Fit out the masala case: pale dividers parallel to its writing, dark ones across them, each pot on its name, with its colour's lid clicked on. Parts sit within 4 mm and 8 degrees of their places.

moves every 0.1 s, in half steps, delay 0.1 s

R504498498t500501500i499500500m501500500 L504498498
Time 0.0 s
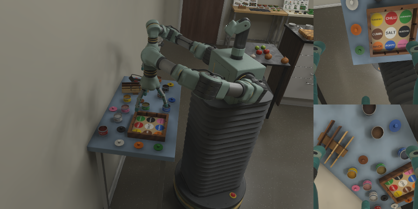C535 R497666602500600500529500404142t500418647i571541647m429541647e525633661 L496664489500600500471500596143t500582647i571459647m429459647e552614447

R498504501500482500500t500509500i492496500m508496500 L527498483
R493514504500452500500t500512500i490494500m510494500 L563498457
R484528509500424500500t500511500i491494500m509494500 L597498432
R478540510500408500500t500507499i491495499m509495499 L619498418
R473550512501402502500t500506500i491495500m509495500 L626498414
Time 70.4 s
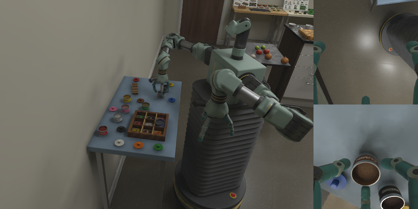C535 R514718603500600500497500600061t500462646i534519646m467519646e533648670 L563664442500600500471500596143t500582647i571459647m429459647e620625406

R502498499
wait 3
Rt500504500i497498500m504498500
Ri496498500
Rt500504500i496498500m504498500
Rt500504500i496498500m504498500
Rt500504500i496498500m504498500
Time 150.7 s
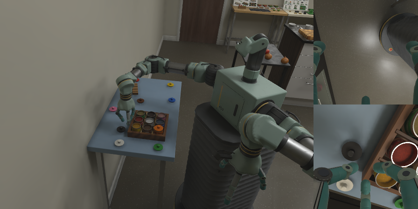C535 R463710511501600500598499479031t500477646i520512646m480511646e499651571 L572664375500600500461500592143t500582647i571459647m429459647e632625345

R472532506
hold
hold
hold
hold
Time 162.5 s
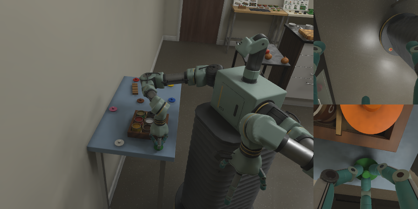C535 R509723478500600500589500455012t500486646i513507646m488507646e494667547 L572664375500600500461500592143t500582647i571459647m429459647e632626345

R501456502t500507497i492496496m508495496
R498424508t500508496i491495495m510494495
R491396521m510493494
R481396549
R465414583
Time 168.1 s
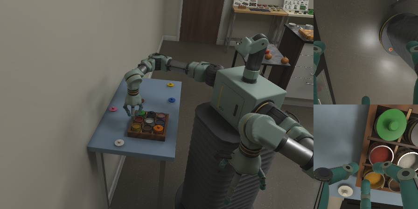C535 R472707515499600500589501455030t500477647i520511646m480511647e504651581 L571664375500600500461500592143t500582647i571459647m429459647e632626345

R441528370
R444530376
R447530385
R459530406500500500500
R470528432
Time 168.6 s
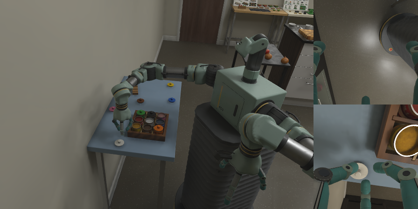C535 R460713490500600500589500455031t500477647i520512646m480511647e494654555 L571664375500600500461500592143t500582647i571459647m429459647e632626345

R484520461
hold
hold
R500498500
hold
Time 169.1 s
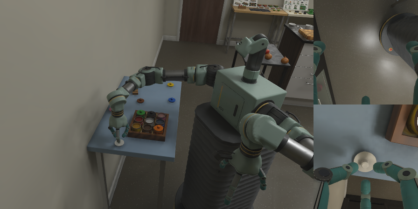C535 R457716483500600501589500454031t500477647i520512646m480511647e492656545 L572664375500600500461500592143t500582647i571459647m429459647e632626345

hold
R499514503
R498530505498500501500
R499540507
R501538506
R500526504
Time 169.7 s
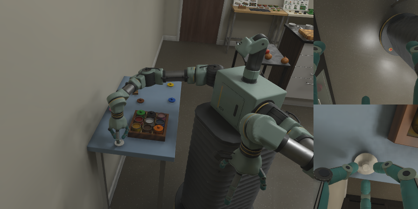C535 R457720484500600500589500455031t500477647i520512646m480511647e492659545 L572664375500600500461500592143t500582647i571459647m429459647e632626345

hold
hold
hold
hold
Rt500505500i494496500m505498500
Ri492495500
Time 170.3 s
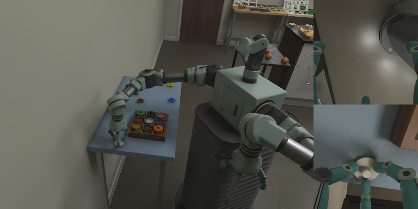C535 R457723484500600500589500454030t500477647i520512646m480511647e493661545 L572664375500600500461500592143t500582647i571459647m429459647e632626345

Rt500505500i496498500m505497500
Rt500505500i496498500m505497500
Rt500503499i497498499m504498498
Rt500511495i485492492m514492492
Rt500503499i496498498m504497498
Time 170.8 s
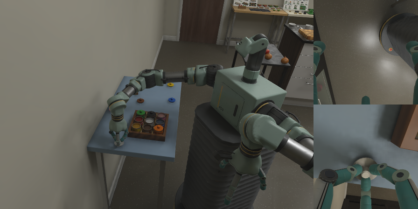C535 R457723484500600500589500454014t500485646i513507646m487508646e493661545 L572664375500600500461500592143t500582647i571459647m429459647e632626345

Rt500509497i490494495m511494495
Rt500515493i482490489m519489489
Rt500517491i480489487m522488486
R504484503t500514492i482490488m519489488
R504460503t500512493i485491490m516490490
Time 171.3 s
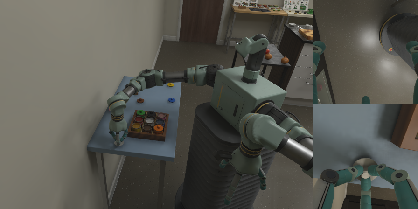C535 R457723484500600500589500454010t500487646i511506645m489507646e493661545 L572664375500600500461500592143t500582647i571459647m429459647e632626345

R513432511t500511494i486492492m515491491
R529412528i487493492m514492491
R552412549
R575428571499500498500m514492492
R592452587
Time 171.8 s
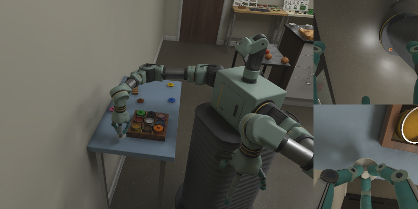C535 R461711488499600500589501454010t500487646i511506645m489507645e493654550 L572664374500600500461500592143t500582647i571459647m429459647e632626345

R601472595
R606484600
R608488599
R604490596
R599490592
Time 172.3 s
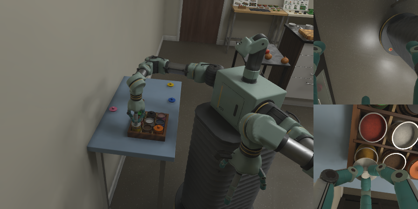C535 R480706506499600499589500454010t500487646i511506645m489507646e499652572 L572664375500600500461500592143t500582647i571459647m429459647e632626345

R589492581
R572494566
R552496545
R529496525
hold
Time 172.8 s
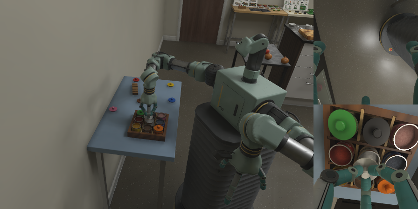C535 R495705519500600499589500455010t500487646i511506645m489507646e509652588 L572664375500600500461500592143t500582647i571459647m429459647e632626345

hold
hold
R501498502
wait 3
R501498502
hold
hold
R504514500503498505500
R505528497503498510500i487494492m514491491
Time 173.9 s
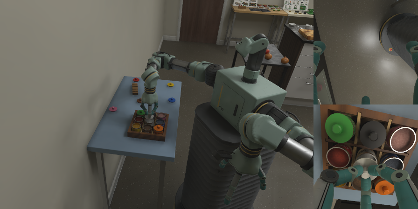C535 R496705520500600499589499455010t500487646i511506645m489507646e510651589 L571664375500600500461500592143t500582647i571459647m429459647e632626345

R505536497
R504534500
R503530501
R504530503i486493493m515490491
R503526501
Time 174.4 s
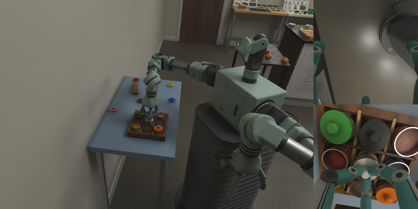C535 R496710520496600501589504455010t500487646i511506645m489507646e509654589 L572664375500600500461500592143t500582647i571459647m429459647e632626345

R501520502
R500510504t500512494i485493492m516490490
R498498505i484491490
R498496505t500513493m517490490
R500496504m517490489
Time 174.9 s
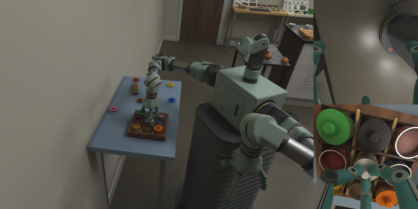C535 R496712520496600500589504456010t500487646i511506645m489506645e510655589 L572664375500600500461500592143t500582647i571459647m429459647e632626345

hold
hold
hold
hold
R501496502t500510495i487493493m513492492
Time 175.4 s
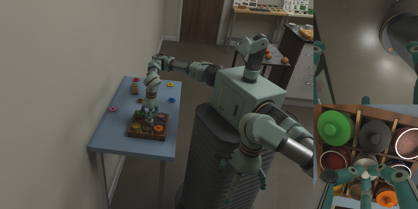C535 R496712520496600501589504455010t500486646i511506645m489507645e510655589 L572664375500600500461500592143t500582647i571459647m429459647e632626345

Rt500504499i495498498m505497498
R501494502t500499500i501500500m499500500
R501490502t500498500i502501500m498501500
R501472506t500497499i503501499m498501499
R499454514t500496499i503502499m497502499
R490452549t500494500i506504500m494503500
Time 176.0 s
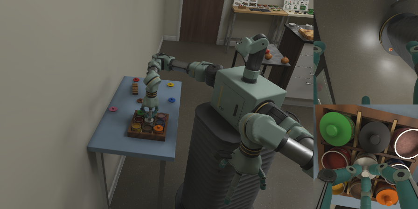C535 R496710521496600501589504455016t500483646i514507645m486508645e510654589 L571664375500600500461500592143t500582647i571459647m429459647e632626345

R480464586t500495501i505504501m494503501
R471486618501502497500i504503502
R468504635t500498501
R467516641m499501501
R466520643499500498500
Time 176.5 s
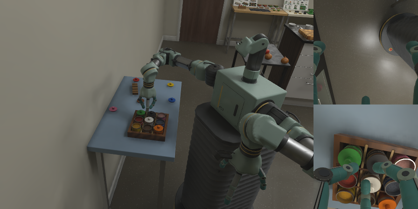C535 R491705538497600501589503455030t500477647i520511647m480511646e520650601 L572664375500600500461500592143t500582647i571459647m429459647e632626345

R465522642i501500500
R465522642499500498500
R468524642
R467524641
R468524635
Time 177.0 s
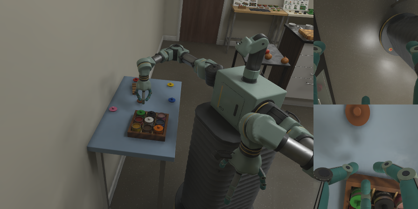C535 R484710566499600500589501455031t500477647i521511647m480512647e536648613 L572664375500600500461500592143t500582647i571459647m429459647e632626345

R470524625500500500500
R477526601
R484524575
R492518543502500499500
R496508522
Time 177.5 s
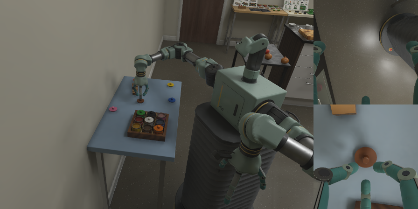C535 R479716587500600499589500455031t500477647i521511647m480512647e543647617 L571664375500600500461500592143t500582647i571459647m429459647e632626345

hold
hold
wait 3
R503496496
hold
hold
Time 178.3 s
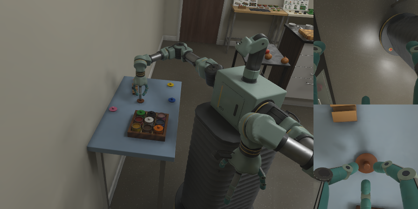C535 R479716588500600500589500455031t500477647i521511647m480512647e543647617 L571664375500600500461500592143t500582647i571459647m429459647e632626345

hold
hold
R504514498
R504530500
R506540499
R504538500
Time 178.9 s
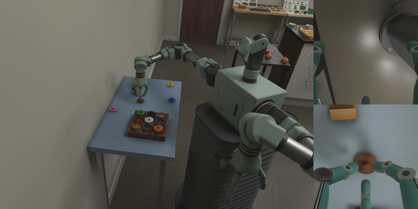C535 R479719588500600500589500455031t500477647i521511647m480512647e542647616 L571664375500600500461500592143t500582647i571459647m429459647e632626345

R503524501498500501500
R503512501
hold
hold
hold
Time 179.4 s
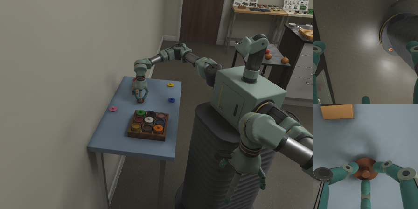C535 R479723588500600499589500455031t500477647i521511647m480512647e542647616 L571664375500600500461500592143t500582647i571459647m429459647e632626345

Rt500505500i496498500m504498500
Ri495498500m505497500
Rt500506500i495498500m505497500
Rt500506500i495497500m505497500
Ri495497500m505497500
Rt500507497i492495496m509495496
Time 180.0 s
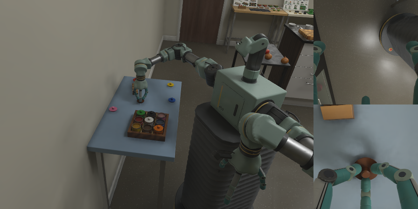C535 R479723588500600499589500455018t500484647i515509647m485509647e542647616 L571664375500600500461500592143t500582647i571459647m429459647e632626345

R502492499t500501500i498499500m502499500
R502470499t500503499i496498498m504498498
R503442496t500506497i492496496m508495496
R505410488
R509392470t500505498i494497497m506496497
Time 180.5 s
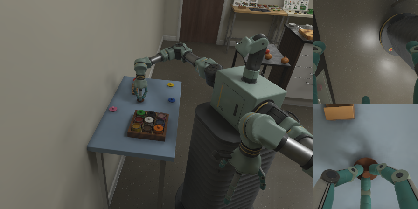C535 R479720588500600499589500455012t500487646i513507646m488507647e543647617 L571664375500600500461500592143t500582647i571459647m429459647e632626345

R514400438t500504498m506497497
R519420405
R524450376
R526472363e436510466
R528486358e430508458 Le497500499
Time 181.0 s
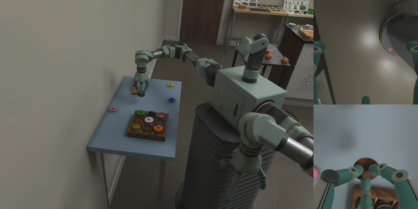C535 R481704576499600499589500455012t500487646i512507646m488507647e540646615 L572664375500600500461500592143t500582647i571459647m429459647e632626345

R529492355t500505498i494496497m507496496e423508450
R529496355e416508441
R529496355
R529496355i493497497
R531496356
